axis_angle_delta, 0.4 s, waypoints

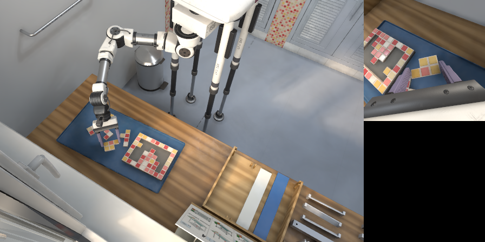R 829 -12 74, 37 51 -78, 81 -59 -1, 73. Base. Camera 1126 572 1263, -44 -28 -85, -60 80 5

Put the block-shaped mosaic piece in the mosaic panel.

position: -3.1 8.0 -0.4; rotation: 0.02 -0.01 1.00 32.5; gripper: 6.7
